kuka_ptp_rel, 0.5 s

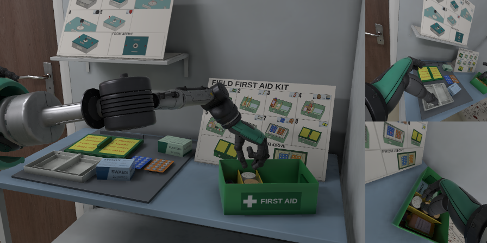R joints 58 109 -59 88 68 -65 73, 361 -737 92, 0 0 -100, 16 -99 0, 11, tips 15 34 124, 23 60 125, 6 60 125, -10 40 66, -22 39 59. L joints 54 40 -15 133 75 -75 72, 438 34 289, -10 -83 -55, -98 17 -7, 96, tips 15 12 123, 21 -106 124, 4 -106 125, -13 -107 122, -28 -104 102. Torso joints 168. Base. Camera -598 -711 507, 94 16 -29, 16 -99 -1

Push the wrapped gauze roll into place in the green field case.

R: PTP_REL {A1 -0.53, A2 0.04, A3 -1.73, A4 0.91, A5 -1.23, A6 2.04, A7 2.33}
R: GRIP(12.0)
R: SET_thumb({thumb_x 0.0, thumb_y -3.7, thumb_z 0.9})
R: SET_index({index_x 1.0, index_y 0.5, index_z 0.2})
R: SET_middle({middle_x -0.1, middle_y 1.5, middle_z 1.1})
R: SET_ring({ring_x -0.5, ring_y -0.2, ring_z 1.4})
R: SET_little({little_x 0.7, little_y -0.5, little_z 1.0})
